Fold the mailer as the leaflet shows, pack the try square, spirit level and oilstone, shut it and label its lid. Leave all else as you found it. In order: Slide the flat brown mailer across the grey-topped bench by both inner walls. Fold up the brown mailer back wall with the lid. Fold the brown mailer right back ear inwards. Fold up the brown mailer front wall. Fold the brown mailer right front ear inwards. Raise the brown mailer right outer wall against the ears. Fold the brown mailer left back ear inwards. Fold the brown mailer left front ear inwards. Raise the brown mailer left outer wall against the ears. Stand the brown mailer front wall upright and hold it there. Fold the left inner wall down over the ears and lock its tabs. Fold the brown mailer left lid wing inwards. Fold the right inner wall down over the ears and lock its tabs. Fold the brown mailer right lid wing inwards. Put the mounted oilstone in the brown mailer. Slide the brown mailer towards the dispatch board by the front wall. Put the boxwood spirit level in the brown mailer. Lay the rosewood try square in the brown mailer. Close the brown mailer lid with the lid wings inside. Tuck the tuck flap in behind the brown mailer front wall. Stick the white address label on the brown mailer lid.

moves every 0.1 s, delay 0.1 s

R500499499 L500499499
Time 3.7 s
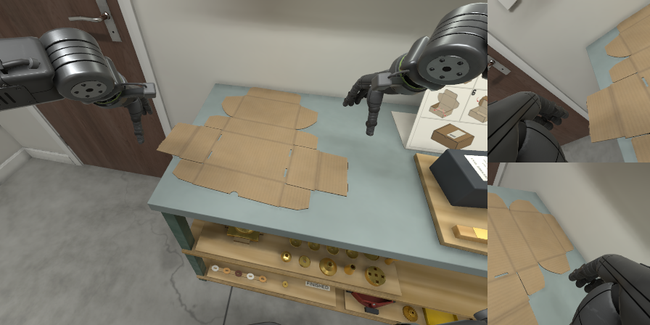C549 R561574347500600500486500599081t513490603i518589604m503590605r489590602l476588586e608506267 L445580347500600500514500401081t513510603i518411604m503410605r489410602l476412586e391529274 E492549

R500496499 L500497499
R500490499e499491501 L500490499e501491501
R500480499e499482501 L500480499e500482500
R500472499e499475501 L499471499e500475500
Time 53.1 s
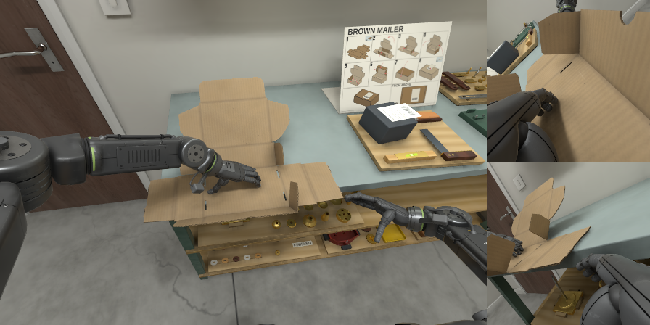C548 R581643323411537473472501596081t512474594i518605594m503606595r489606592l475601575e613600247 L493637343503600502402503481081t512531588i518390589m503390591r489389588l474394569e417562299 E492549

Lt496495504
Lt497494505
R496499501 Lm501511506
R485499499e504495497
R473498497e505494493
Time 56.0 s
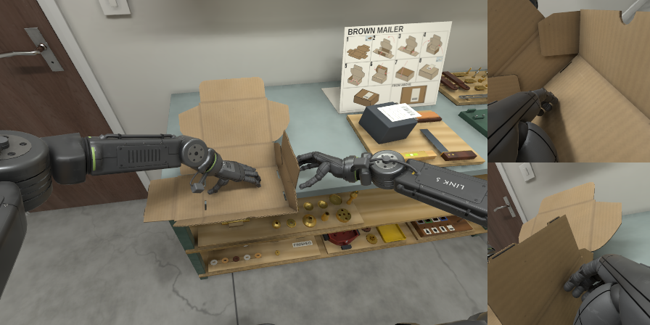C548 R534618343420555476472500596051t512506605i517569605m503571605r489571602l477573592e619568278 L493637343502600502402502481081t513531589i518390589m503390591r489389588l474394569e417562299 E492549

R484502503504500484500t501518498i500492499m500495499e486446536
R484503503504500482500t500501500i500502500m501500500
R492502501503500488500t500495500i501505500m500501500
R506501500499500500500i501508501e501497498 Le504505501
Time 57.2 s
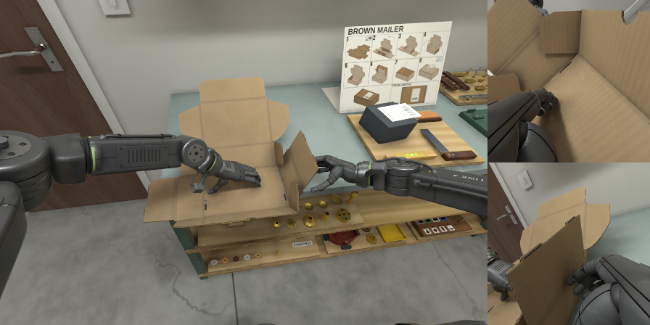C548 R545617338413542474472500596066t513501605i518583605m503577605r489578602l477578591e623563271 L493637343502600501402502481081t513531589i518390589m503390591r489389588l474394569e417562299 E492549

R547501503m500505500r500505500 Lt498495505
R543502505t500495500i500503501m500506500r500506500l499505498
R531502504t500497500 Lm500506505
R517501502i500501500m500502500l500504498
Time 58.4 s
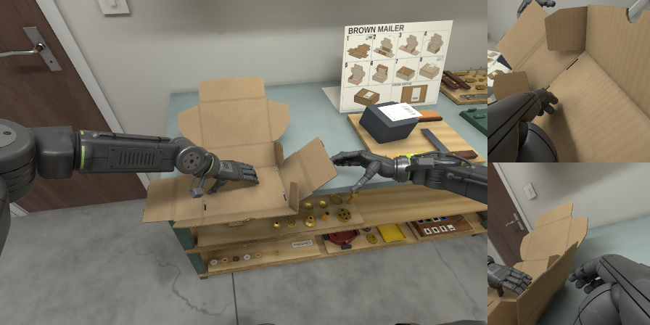C549 R564612340418547468461493592081t513488602i518591603m503591604r489592601l476590584e623561269 L491633342505599513405509469081t510527593i518390589m503395595r489389588l474394569e415550297 E492549

R501479505510488493500t500498500i500501500m500501500r500501500l500501499e497496507 L496481491511489494500t502504497m500494496e463529480
R501476507512486492500t500496498i500503498m500504498r500504498l500504497 L493481494513485493500t502504497e455553471
R499475508513485491500t500491494i500511493m500511494r500509495l500509494 L490480498516483492500
R498475508514484491500t500495497i500503498m500501500r500501500l500501499 L488479499517482492500
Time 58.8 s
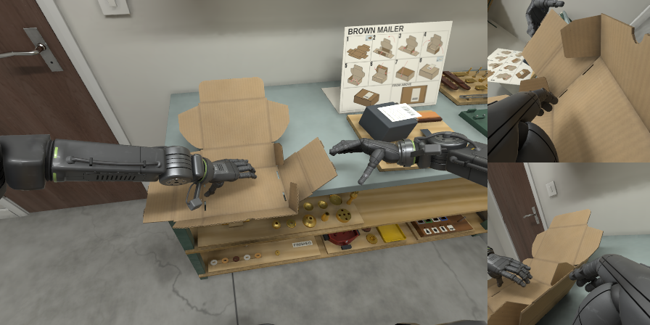C549 R565605343428558463446485583081t513484600i518592603m503595602r489595599l476593582e622559272 L490627340509596527412520457081t512530590i518390589m503389591r489389588l474394569e403562289 E492549

R495478507514484491500t500496498i500508495m500504498r500504498l500503498 L488480498517482493500
R492480506514484491500t500498499i500506496r500503498l500502498 L488481497516482493500i500501501m500501500l500501501
R487482505514484491500t499493495i500511492m500509494r500509493l499508493 L487483497513482492500
R482484504514484491500t500496497i500505496m500501499r500501499l500501499 L485485498509483492500t500498502i500502502m500502502r500503502l501502502
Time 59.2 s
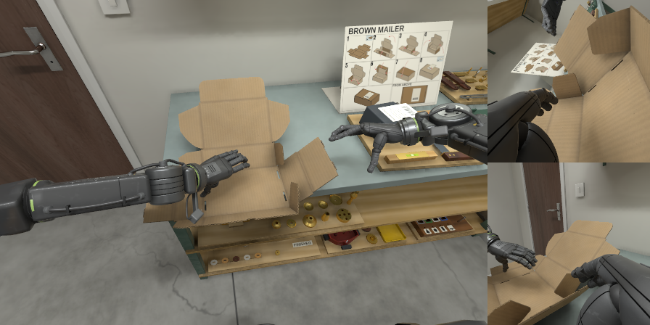C549 R564599345440570462432480570081t513480598i517597601m503599600r489599597l476596580e620558277 L487621340509589544423534447081t512531589i518390590m503390591r489389588l474395570e396577279 E492549

R476486503514484491500t499496497i500507494m500504497r500505497l500503497 L484487498501484491500i500501501m500500501l501502502
R471489501514484491500t501499499i500502498m500501499r500502499l500502498 L483489499493486489500t500492506i500504502m500502501r500505504l501503504
R466493499514484490500t501496496i500505495m500507495r500507495l499506494 L482491500487487488500t500497503i500504503m500504503l500501502
R462496498514484490500t501498499i500501499m500503498r500502498l499503497 L480492500485487487500t500498502i500504503m500505504r500505504l501502503
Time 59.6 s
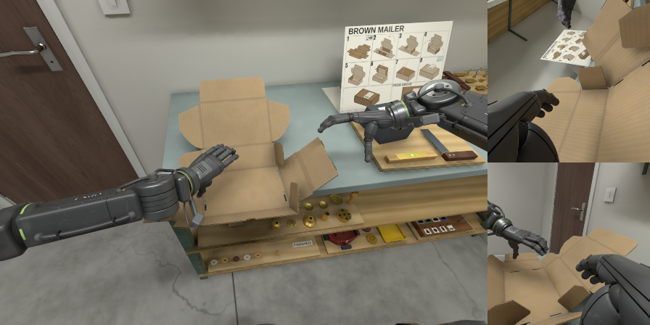C549 R557595347455582464418478552081t513475595i518604595m503603597r489604593l476600576e617557282 L482617340511588546438542434081t512526593i518394592m503392592r489393591l475398573e393580274 E492549

R460497498514484491500t500496497i500504497m500504497r500504497l499503496 L479493500484488487500t500500501i500502503m500504504r500504503l501503504
R459498497514484491500t500498498i500503498m500503498r500503498 L478493499484488487500t500499501i500503503m500505504r500505504l501505505
R459499497514484491500t500498497m500503498r500503498l499502497 L478494499484488487500t500498501i500504503m500505503
R459499497514484491500t500498498i500502498m500502498r500502498l499503497 L479494499484488487500t500497502i500506504m500506504r500505503l500504503
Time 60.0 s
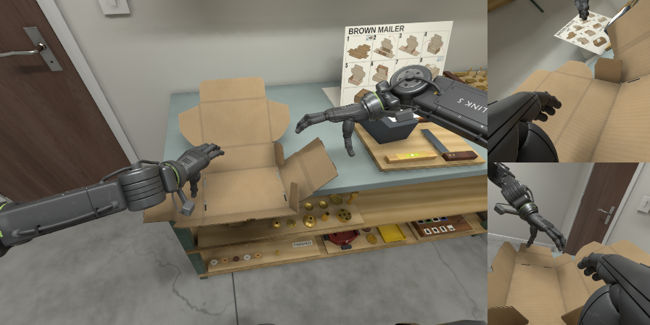C549 R544595346471591471407481532081t513471591i518608592m503608593r489609590l475602573e612556289 L475614340519593531455536418081t512525595i518397596m504398598r489399596l476403579e389577271 E492549

R460501497515484491500 L478494499484488487500t500497502i500506503m500505503r500504502e490487492
R461503497515484491500t500499499m500501499l499502497 L479494500484488487500t500496503i500505503m500505503r500505503l500503503
R460509496514485491500t500499499i500501499m500501499 L478494500484488488500t500497502i500504503m500504503
R457516496512486492500l500501499 L478495499483488488500t500495503i500503502m500505503r500505503l500503502
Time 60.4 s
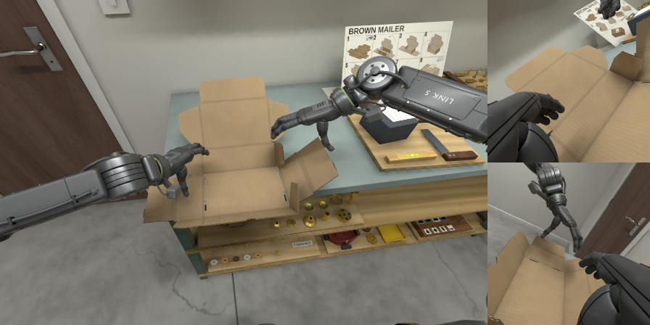C549 R531596346486598484401488511081t513469590i518610590m503610591r489610588l474605570e606554297 L469613339531594517472525407081t512521598i518404600m504404602r490404599l477408583e385573268 E492549

R454526496511488493500e472500525 L479495500483488487500i500505503
R452537496509490494500e467506526 L479496501484487487500t500494503i500506503m500505502r500505502l500504503
R456546496508491495500 L481497502484487487500m500504501
R462552496507493496500 L481497503484487487500t500494503i500505502m500505501r500505501l500504502
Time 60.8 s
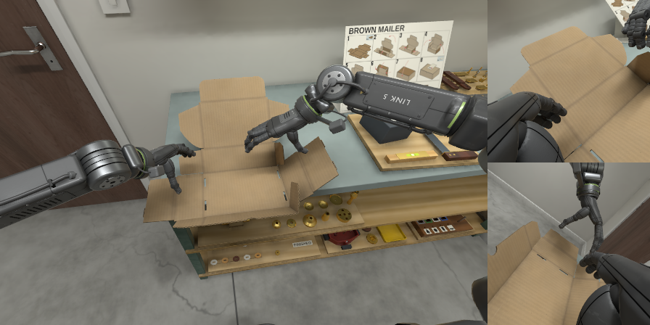C549 R514608345497600495400497494081t513469589i518610589m503611591r489610588l474606569e596556305 L461611339545589503491507401081t512514601i518410604m504410605r490410602l476412586e383570264 E492549

R474558496505495498500 L483499504484488487500
R486560497 L484499505484488487500t500495502m500505500r500505500l500502501
R495554498 L485500507484488488500t500495502i500504501l500499500
R499544498501500500500 L486501509484488488500i500505500m500504500r500504500l500500501
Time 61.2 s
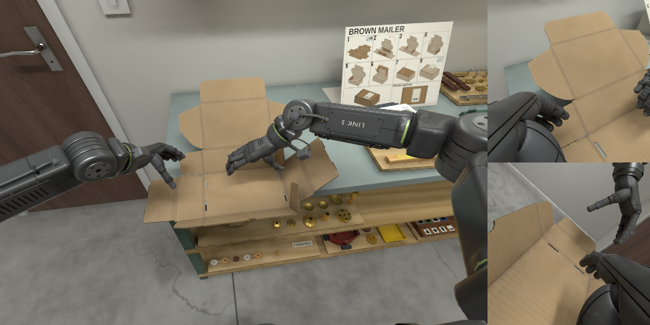C549 R507625345499600499401499489081t513469589i518610589m503611591r489610588l474606569e589565308 L457611341557582494504491401081t512510604i517413605m504415605r490415602l477415587e382569263 E492549

R501531499 L487502510484488488500t500496500i500504500
R501523499 L488503511484488487500t500492502i500503501m500503501r500503500l500504502
R501518499 L488504512484488487500t501480502i500509502m500506500l500504502
R500516499 L490506514484488487500t500497500i500504500m500504500r500504500l500499499
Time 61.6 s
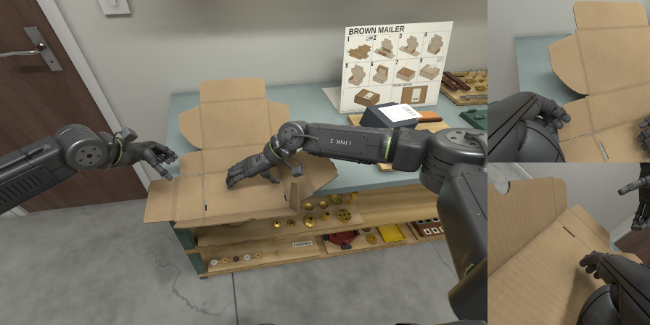C549 R507636345500600500401500489081t513469589i518610589m503611591r489610588l474606569e587569308 L452611344570571489515470406071t513502605i517419606m504419605r490419602l476417588e383570264 E492549

R500511499 L491507516484488487500i500501499l500501501
Rt499501500 L492508517484488487500t500506498i500499499m500502500r500504500l500502501
L492509519484487488500t500501499i500501499
Rm500498503 L493509520484487488500t500497500i500504500m500504500r500503500l500504502
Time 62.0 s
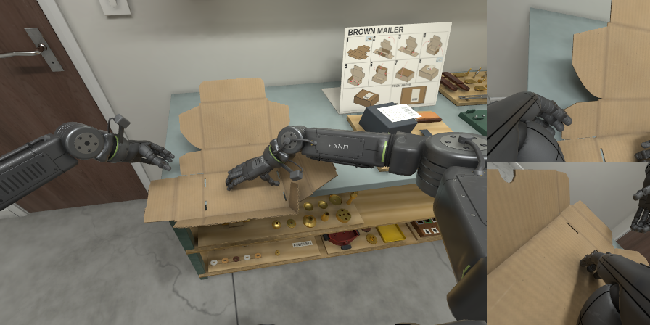C548 R507638346499600500401499490081t513468588i518611589m503612589r489610588l474606569e587570309 L449613350582556487521450416064t513499605i517423606m504423605r490423602l476419589e386573269 E492549

Ri500499501m500497504 L493509519484488488500i501500500m500501500l500502501
L493509519484488487500t500489500i500505500m500503500r500504500l501506502
Rm500495504 L493509518484488487500t500500499i500502500r500502500l500501500
Rt500501501m500495505 L494509518484487487500t500498500i500505500m500505500r500504500l500504501e514506516
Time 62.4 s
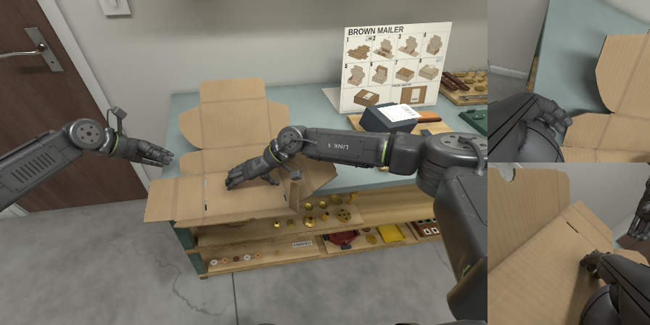C549 R507638346499600501401499490081t513468588i518611589m504613589r489610588l474606569e587570309 L447616357591541490523432431054t513493605i518427605m504426605r490426602l477424591e390576273 E492549

Rm500494505 L495509517484487488500t500496500i500503500m500502500l500504501e514505514
Rt499501502 L496510515484488488500t501483499i500509500m500504500l500504501e514505514
Rt499501502i500499501m500493505 L500515512488491491500t500501500i500501500m500501500
L505521510t500504500
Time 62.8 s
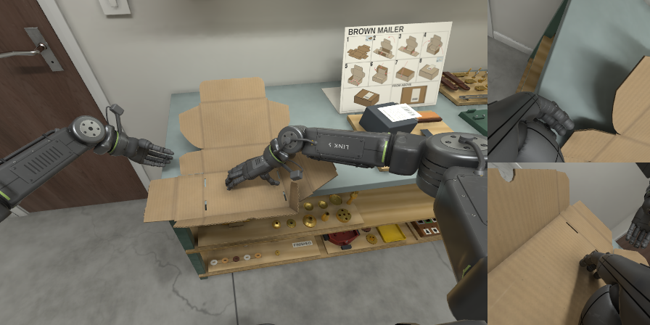C549 R507638346498600501401498490081t513468588i518610589m504613589r489610588l474606569e587570309 L445619363597526497521417448040t513485604i518433605m504430605r490429602l477428592e395578278 E492549

Rm499492506 L506518507i500496500
Ri500499501 L504511504499499500500i500498500
Rt499502502m499491506
hold
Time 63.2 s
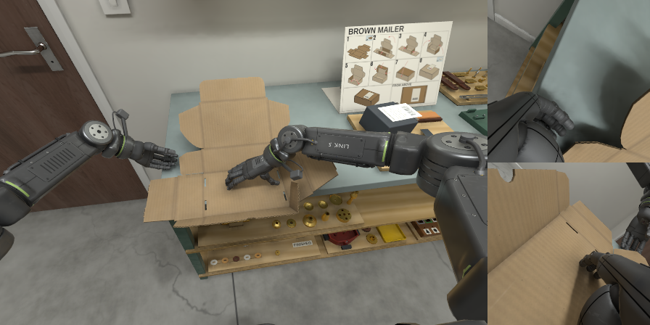C549 R507637346498600501401498489081t513468588i518610590m504613590r489610588l474606569e587570309 L447623365597523499520414452049t513492605i518430605m504430605r490429602l477428592e398580280 E492549

Rm499490506
Ri500499500
hold
Rm499489506
L500500501
Rm500488507
hold
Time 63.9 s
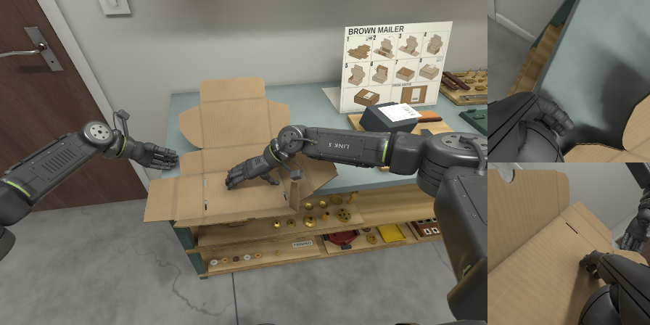C549 R507637346498600501401498489081t513468588i518610590m503613590r489610588l474606569e587570309 L447624365597523499520414453049t513492605i518430605m504430605r490429602l477428592e398580280 E492549

Rt499503503 L501500501
Rm499487507
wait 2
Rt498503503m499486507 L515498499501500500500
L527495497
L530489487501497500500
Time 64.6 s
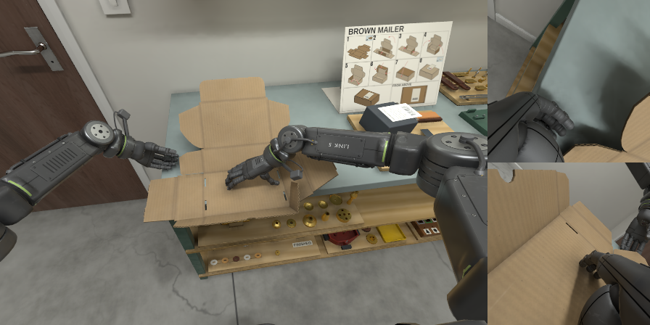C549 R507637346498600501401498489081t513468588i518610590m503612590r489610588l474606569e587570309 L449623365597523499520415452049t513492605i518430605m504430605r490429602l477428592e398580280 E492549

Rm500485508 L524484476499493499500
Rt498503504 L518483466499492498500
Ri499500501 L517485463499492497500
Rt498504504m499484508 L523485469500493497500
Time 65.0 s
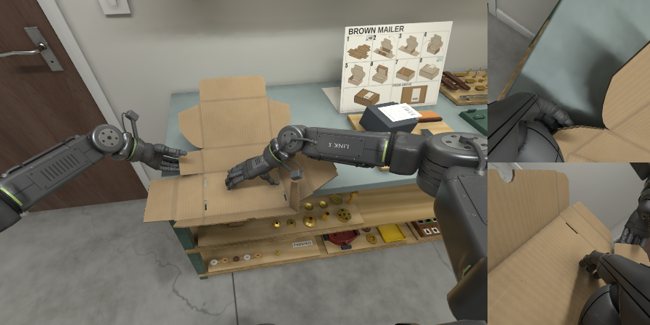C549 R507637345498600501401498489081t513468589i518610590m503612590r489610588l474606569e587570309 L458618358597522506523414454049t513492605i518430605m504430605r490429602l477428592e391577273 E492549

L529485478500494497500r499501500e491490493
L533488491499492495500e500493503
R502509499i500500499m500483508 L534493501498489492500
L532501507499486490500
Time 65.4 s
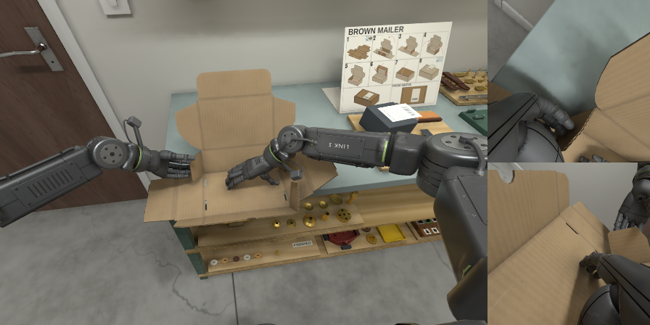C548 R507637346498600500401498489081t512468589i517610590m503612590r489610588l474606569e587570309 L467614351597518515523413456050t513492605i518430605m504428605r489429602l477428592e389575272 E492549

L529506509503484490500
Rt499504504i501500500 L525510509507483493500
Rm500482508 L524511509511484497500i500501500
L523512511512487504500e522539500
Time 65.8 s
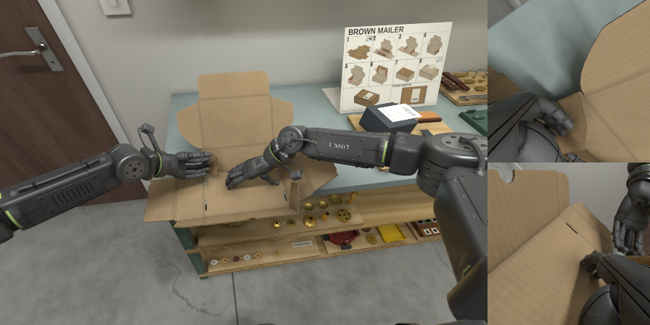C548 R507638346498600501401498489081t513468589i518610589m503612590r489610588l474606569e587570309 L476616355594508534523413457049t513492605i518430605m504430605r489429602l477428592e393581274 E492549

L520511514511490509500e526539502
Rm500481508 L513508512507493509500e521529502
hold
hold
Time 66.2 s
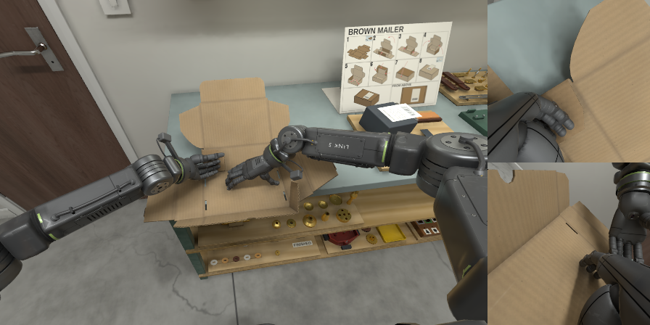C548 R507637346498600501401498489081t513468589i518610590m503612590r489610588l474606569e587570309 L482619359589511544534420450049t513492605i518431605m504430605r489429602l477428592e400591275 E492549

Rt499505504m500481508 Lm499499500
hold
hold
hold
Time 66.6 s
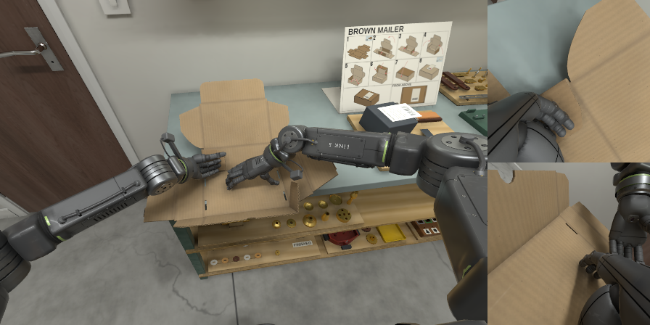C548 R507637346497600501401498489081t513468588i518610590m503610590r489610588l474606569e587570309 L482619359589511545535421450049t513492605i518431605m503431605r489429602l477428592e400591275 E492549

hold
Rm500483508 L500501501
hold
Lm500498500
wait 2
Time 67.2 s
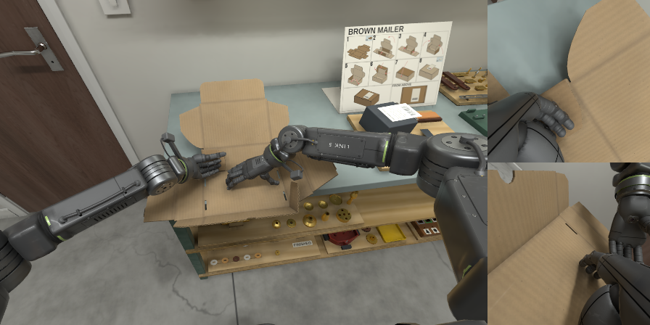C548 R507637346497600501401497489081t513468588i518610590m503610591r489610588l474606569e587570309 L482619359589511545535421450049t513492605i518431605m503430605r489429602l477428592e400591275 E492549

Rt499505505m500484509 L492496493497502494500m501498500e491497492
L485491487493505489500e482491487
L479488485489510490500e476477490
Rm500484508 L476488488488513495500e477468497
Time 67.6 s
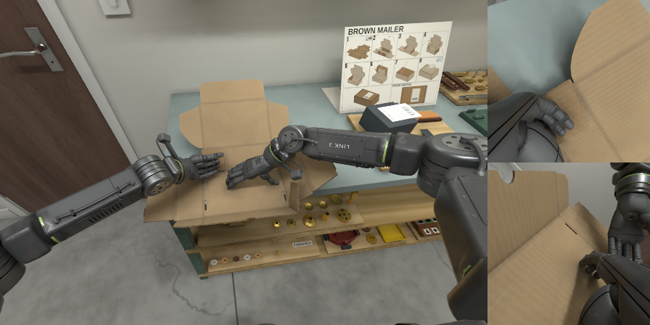C548 R507637346497600501401497490081t512469589i518610590m503610592r489610588l474606569e587571309 L478617356591506540526415454049t513492605i518431605m504429605r489429602l477428592e395589272 E492549

Rt500505505 L467490492489513499500
L458494493492510500500m500501500
Rm500485507 L447499493495507500500
L442503492
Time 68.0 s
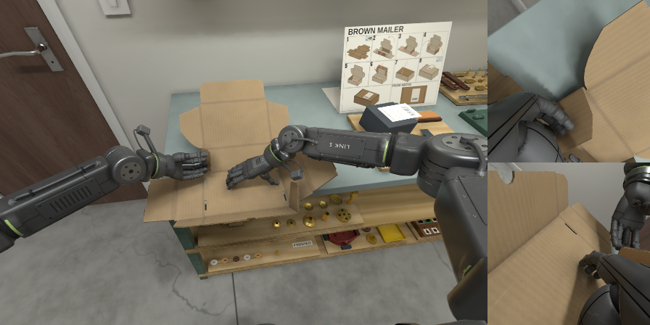C548 R507637346497600501401497490081t513469589i518610590m504610592r489610588l474606569e587570309 L465615353596509528520410460049t513492605i518431605m504429605r489429602l477428592e388580268 E492549

L445504484501502501500
Rt499506504 L454503475503501503500
L469502473508501509500
L483502478511501513500
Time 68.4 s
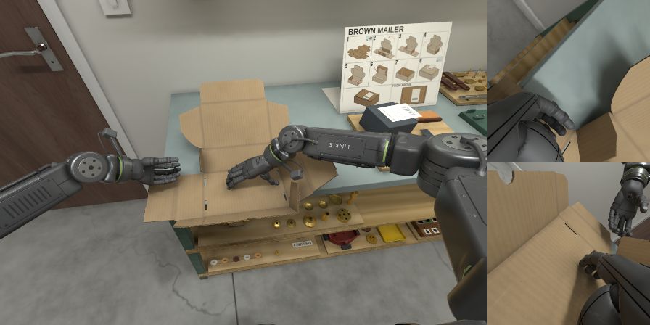C548 R507637346497600501401497490081t513469589i518610590m504610592r489610588l474606569e587571309 L450616347596511527521412459049t513492605i518430605m504430605r489429602l477428592e381577257 E492549

Rm500486506 L492504482514501516500
L497504484515501517500
Rt500506505 L499505484515502518500
Rm500487506 L500505483515502518500
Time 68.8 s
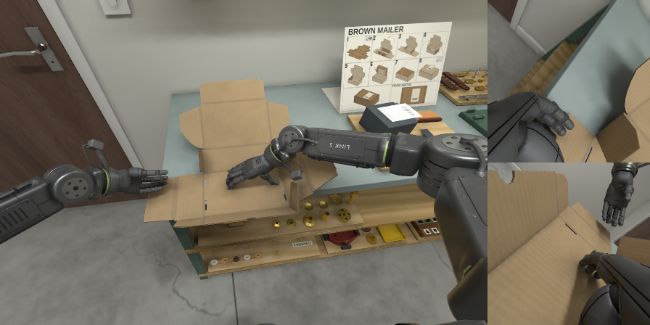C548 R507637346497600500401497490081t513468588i518610590m504610591r489610588l474606569e587571309 L447618341593524529536425445049t513492605i518430605m504430605r489429602l477428592e378574251 E492549

L501506483515502518500
L500506483516501518500
L501505483516502518500
L500505482516502518500
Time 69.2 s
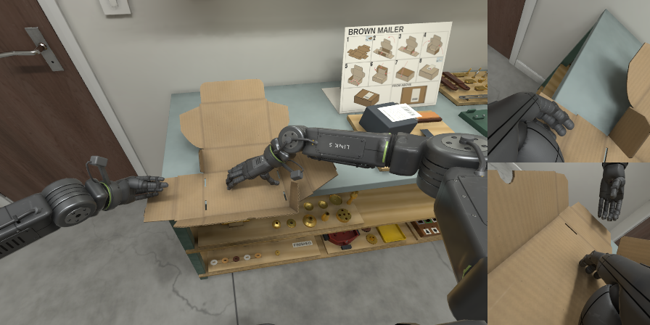C548 R507637346497600500401497490081t513468588i518610590m504610591r489610588l474606569e587571309 L446620334586540533551448431049t513492605i518430605m504430605r489429602l477428592e376575245 E492549

Rm499488507 L500505482516502517500e499505485
L500506483516501517500e499505486
Rt500506506 L501506483516501517500
L501507483515501518500
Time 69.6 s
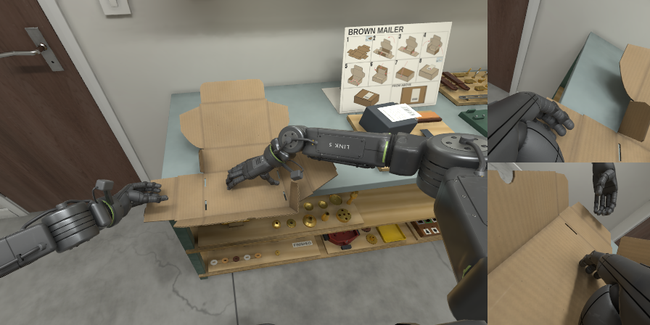C548 R507637346497600500401497489081t512468588i518610590m503610591r489610588l474606569e587571309 L446622329578549539557470424049t513492605i518430605m504430605r489429602l477428592e376577240 E492549

L501506482515501518500
L500506482515501518500
L500506482516502518500
Rt500506505m500488506 L500507483516502518500
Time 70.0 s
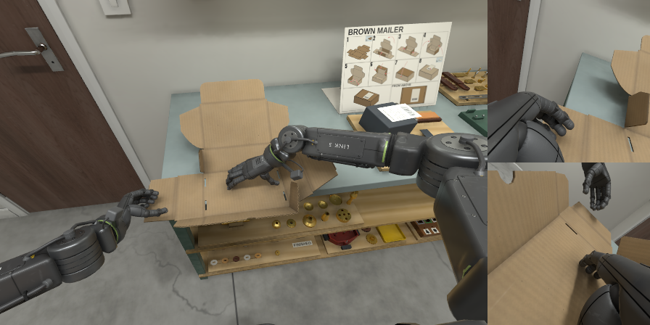C548 R507637346498600500401498489081t513469589i518610590m503610591r489610588l474606569e587571309 L446625323567557547560496420049t513492605i518430605m504430605r489429602l477428592e376580236 E492549

L501507483516502518500
Rm500489506 L501507483516501517500
L502507483515501517500
L503507485515501517500
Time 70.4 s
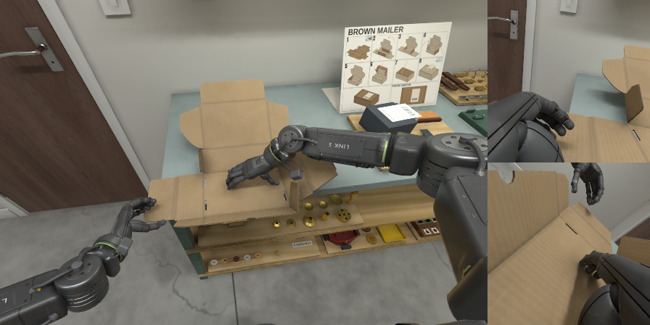C548 R507637346498600501401498489081t513469589i518610590m503610591r489610588l474606569e587571309 L445627317556560557556524420049t513492605i518430605m504430605r489429602l477428592e377584232 E492549

L507509490512501514500
L510511495508501509500
L509509499504501505500
hold
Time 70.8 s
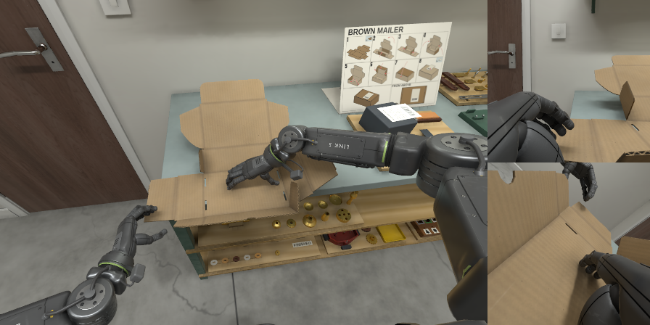C548 R507637346498600501401498490081t513469589i518610590m503610591r489610588l474606569e587571309 L447630314548560564550542424049t513492605i518430605m504430605r489429602l477428592e380589231 E492549

L502502500
Rm500490506 L501501500500500500500
hold
hold
L513498505
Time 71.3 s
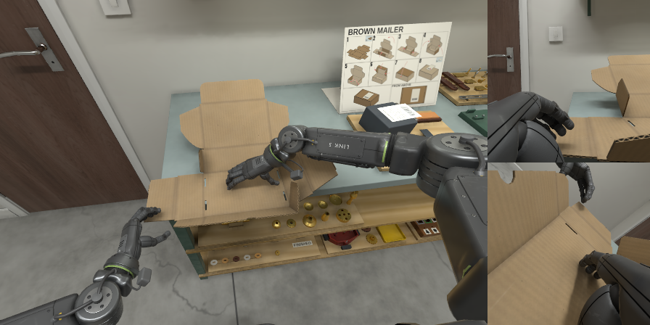C548 R507637346498600501401498490081t513469589i518610590m503610591r489610588l474606569e587570309 L448631314547560565549543424049t513492605i518430605m504430605r489429602l477428592e380590231 E492549

L524495510e511517515
L527492519497503500500
L522489527493506501500
Rt500506504 L514488534490509502500
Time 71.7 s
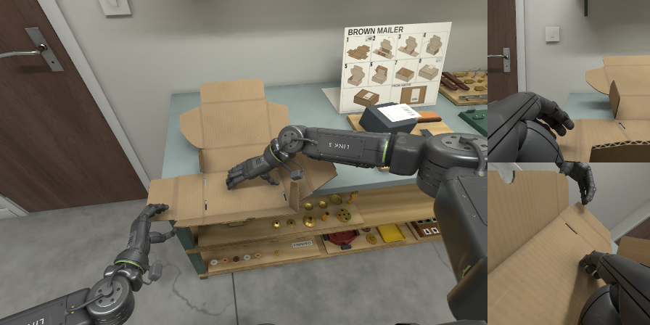C548 R507637346498600501401498490081t513469589i518610590m503610591r489610588l474606569e587571309 L456629319548562562547541422049t513492605i518430605m504430605r489429602l477428592e383594237 E492549

L511486536488510502500r500501500l500501500
L513486535487512502500t500495500i500503500m499501500r500506500l500506500
L518486532486512502500t501487499i500506500m500503500
Rm500491506 L526487523485513502500t502476496i500512499m500506499
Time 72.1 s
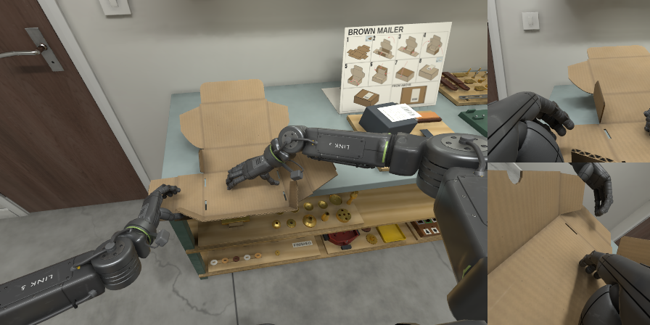C548 R507637346497600501401497490081t513469588i518610590m503610591r489610588l474606569e587571309 L460626329553570548537531413048t512492605i518432605m503430605r489433602l477432592e384590248 E492549

Rt500507505 L532488513485513502500t503473494i500513498m500508499e508485541
L536494506486512501500t503474492i499515496m500511498e511488539
Rt500507506m499491506 L537500502487511501500t500514503i500495501m500501501
L537507498491507501500t499525505i500490502
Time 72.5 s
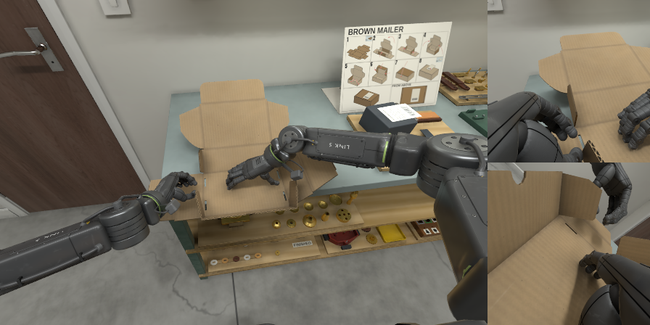C548 R507637346497600501401497490081t513469588i518610590m504611591r489610588l474606569e587571309 L470623333557577527523517404006t514463599i517448603m504440604r489435602l477434592e387587262 E492549

L535512494495504501500t499530505
L530514489t500520501
L522513487t500513500
L504503496t500507500
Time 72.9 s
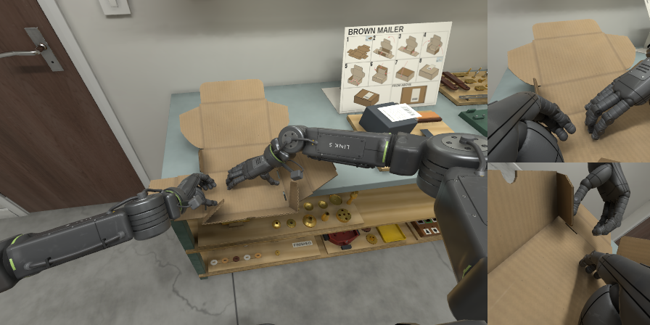C548 R507637346497600501401497490081t513469589i518610590m504611591r489610588l474606569e587570309 L482626331558579520518511402043t512493605i517437605m504437605r489435602l477434592e393592266 E492549

L484492507t500502500i500499500m500498500r500499500l500498500
L462486511503497499500t501488499i500503499m500500499
L448487507507494499500t501481498i500506499m500502499e470480470
L443494495511490498500t501487499i500503500m500501500r500498500l500499500e470487456
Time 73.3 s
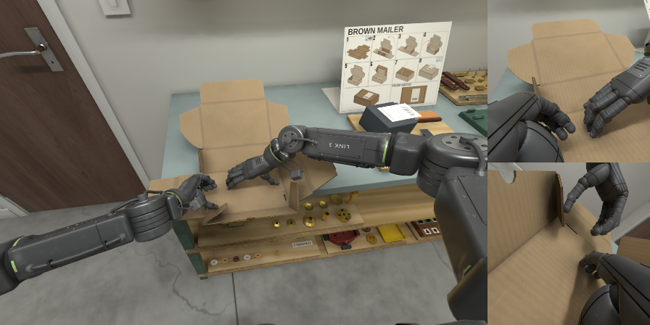C549 R507637346497600500401497489081t513469589i518610590m504611591r489610588l474606569e587570309 L473624333558578523521514403035t513486604i517439605m504437605r489434602l477432592e388588262 E492549

Rm499491505 L446499487514489498500t500499500i500496500m500497500r500497500l500498500e474492450
Rt500506506 L457502485511491499500t499513501i500487501m500490501r500492500l501495500
L468501488t499506501i500495501m500498501r500501500l500499500
L475499491t500507500i500494500m500496500r500498500l500497500
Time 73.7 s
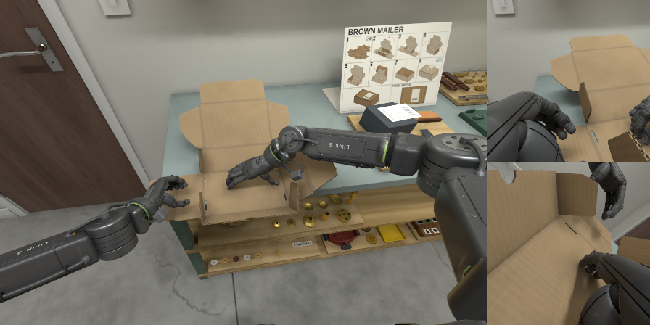C548 R507637346498600501401498490081t512469589i518610590m503610591r489610588l474606569e587571309 L459623330556574539531525408044t513488605i518432605m504431605r489429602l477428592e380585247 E492549

L477498493t500502500i500499500m500499500l500499500
L477498492t500508500i500492500m500492500r500493500l500495499
L477498491500500499500t500502500i500498500m500498500r500498500l500500499
Rt500506505 L477500488499502497500t500506500i500494500m500494500r500495500l500495499
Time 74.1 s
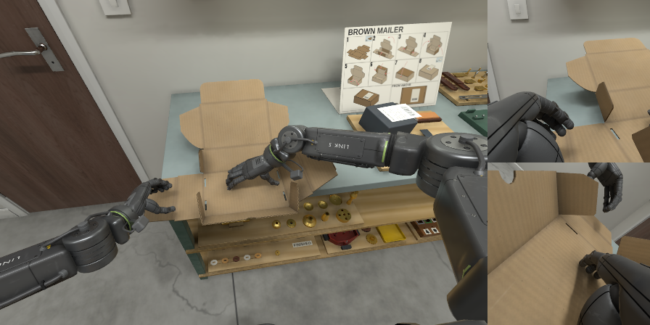C548 R507637346498600501401498489081t513469589i518610590m503610591r489610588l474606569e587570309 L451623327555573540531526409054t513494605i518427606m504427606r489427602l477425592e377579241 E492549

L477503487498505494500t500503500i500497500m500497500l500497499
L477506485497508490500t500509500i500492500m500492500r500492500l500492497
L478508483496509487500t500503500i500498500m500497500r500497500l500498500
L479509481495510486500t500507500i500494500m500493500r501493500l500495498
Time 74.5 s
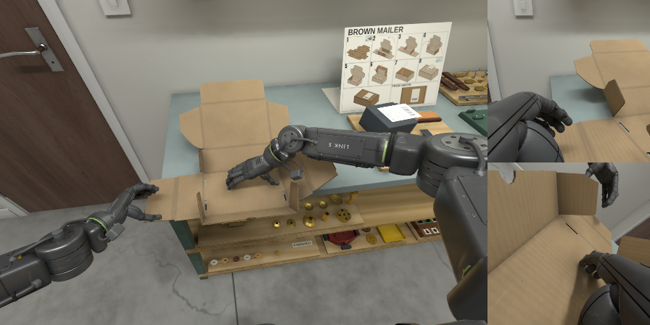C548 R507637346498600501401498489081t513469589i518610590m503610591r489610588l474606569e587570309 L443623322563569535528522406067t513500605i518421606m503421606r489421602l477420590e374573233 E492549

L482510480495511486500t500504500m500497500r501497500l500498499
Rt500506504 L485510481495511487500t500508499i500492499m500492500r500492500l500494497
Rm500492506 L485512482495510489500t500510496i500490496m500489497r500489498l500491495
L483512483495508490500t500506498i500496499m500496499r500496500l500497498
